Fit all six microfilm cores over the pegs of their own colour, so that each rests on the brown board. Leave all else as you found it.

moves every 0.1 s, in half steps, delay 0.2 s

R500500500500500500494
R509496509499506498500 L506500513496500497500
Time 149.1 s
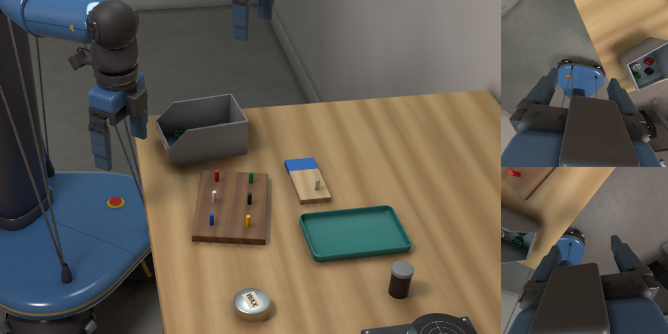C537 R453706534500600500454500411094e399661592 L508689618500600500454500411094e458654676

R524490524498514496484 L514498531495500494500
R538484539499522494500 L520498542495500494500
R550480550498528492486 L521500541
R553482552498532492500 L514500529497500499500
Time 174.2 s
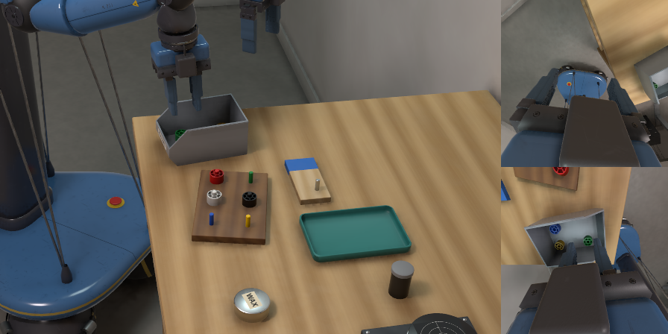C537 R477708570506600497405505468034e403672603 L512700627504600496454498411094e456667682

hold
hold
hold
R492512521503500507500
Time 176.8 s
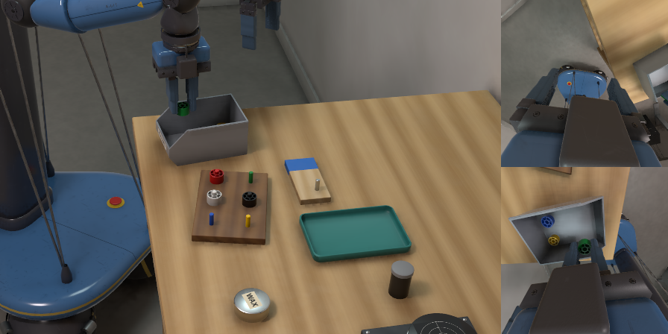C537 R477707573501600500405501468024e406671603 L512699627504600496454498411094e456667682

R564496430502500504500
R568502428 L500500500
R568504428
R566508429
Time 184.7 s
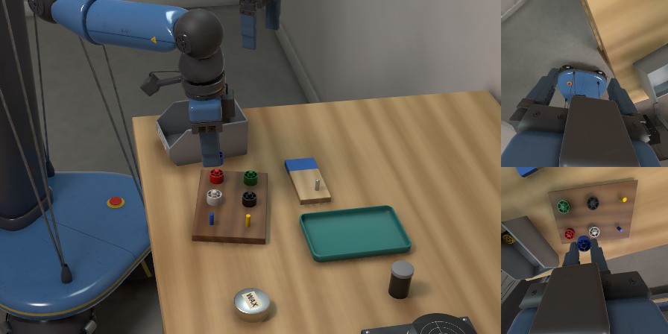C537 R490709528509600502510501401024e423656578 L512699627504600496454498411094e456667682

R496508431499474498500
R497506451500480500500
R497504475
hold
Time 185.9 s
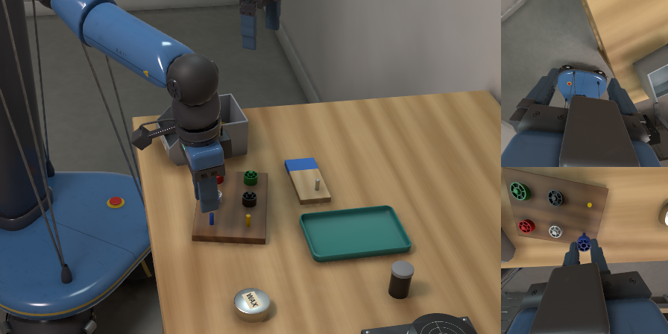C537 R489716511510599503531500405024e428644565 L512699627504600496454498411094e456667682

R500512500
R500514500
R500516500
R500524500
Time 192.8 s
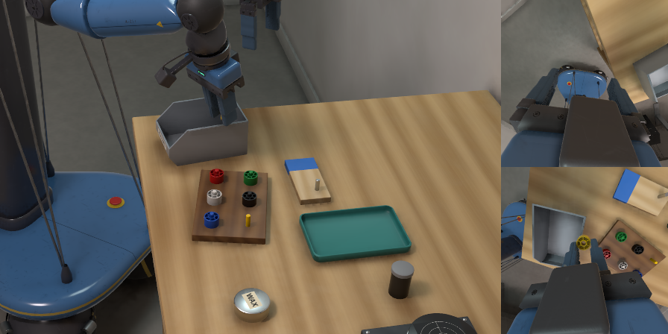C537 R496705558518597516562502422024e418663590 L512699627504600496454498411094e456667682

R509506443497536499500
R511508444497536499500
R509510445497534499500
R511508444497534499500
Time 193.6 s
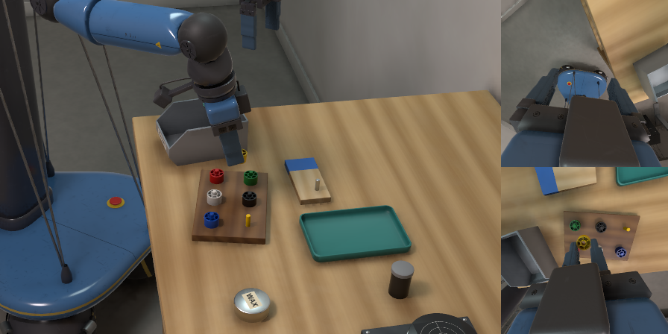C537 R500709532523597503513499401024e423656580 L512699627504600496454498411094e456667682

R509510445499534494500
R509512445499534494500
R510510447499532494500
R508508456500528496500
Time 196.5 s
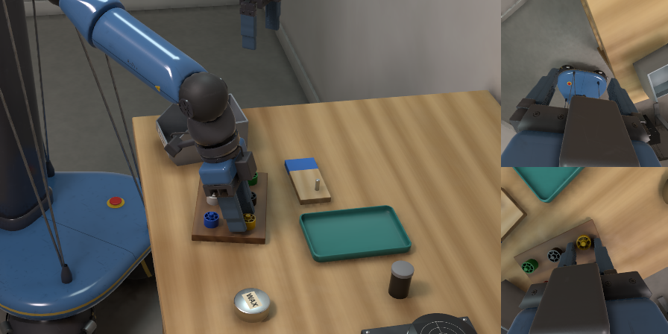C537 R504724512528596491471500404040e430644568 L512699627504600496454498411094e456667682

R487420510
R476412520500500500540
R473426522
R478446519
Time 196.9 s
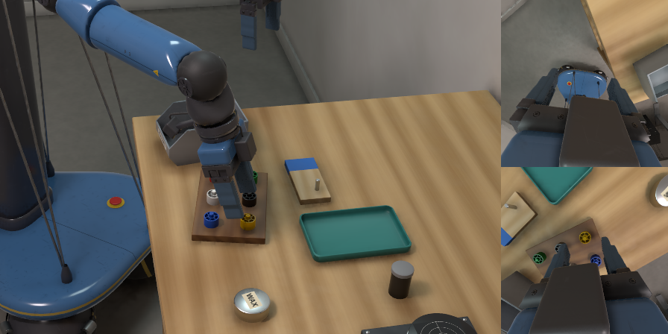C537 R502710514528596491471500404076e425652573 L512699627504600496454498411094e456667682

R487472510
hold
R500500500
R500498500
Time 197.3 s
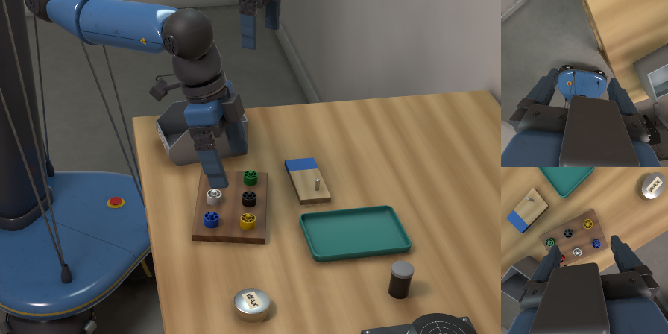C537 R498701517528596491471500404094e422655575 L512699627504600496454498411094e456667682

hold
hold
hold
hold
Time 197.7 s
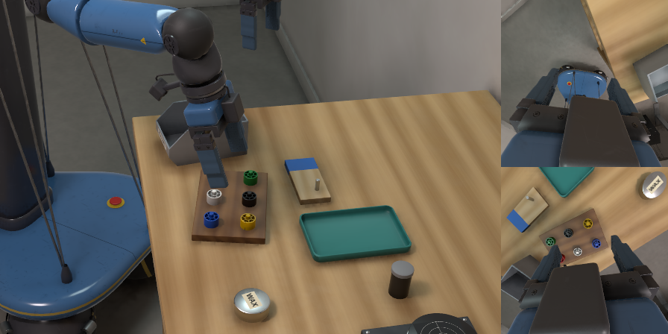C537 R498701517528596491471500404094e422655575 L512699627504600496454498411094e456667682

hold
hold
hold
hold
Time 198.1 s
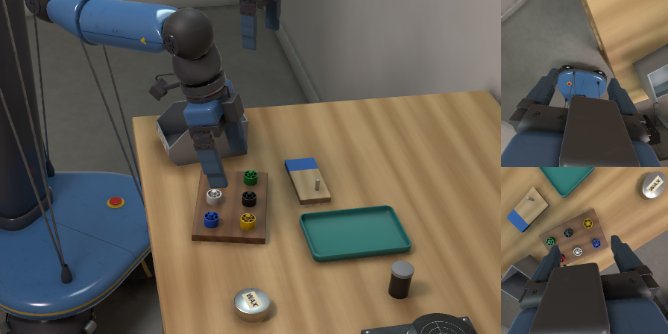C537 R498701517528596491471500404094e422655575 L512699627504600496454498411094e456667682

hold
hold
hold
hold
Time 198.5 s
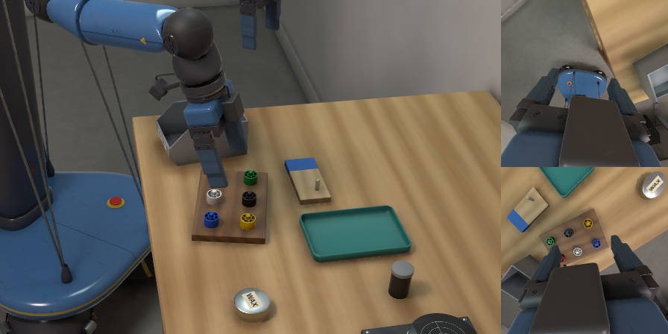C537 R498701517528596491471500404094e422655575 L512699627504600496454498411094e456667682

done
